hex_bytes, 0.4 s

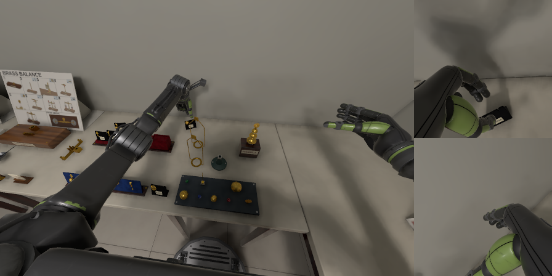R 367 242 310, -62 20 76, 77 0 64, 96, tips 15 -12 123, 21 106 124, 4 106 125, -13 107 122, -28 104 102. L -94 466 616, 20 98 -10, 38 -17 -91, 29, tips 15 -25 124, 24 -69 125, 6 -69 125, -10 -40 66, -21 -39 60. Base. Camera 552, 0 73 68, 100 0 0

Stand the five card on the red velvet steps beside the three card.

8007FF80080080080000080080080080080080080080080080080080080080080075B80F9F57DC7FC837B1A800800800800800800800800800800800800800800800800800800
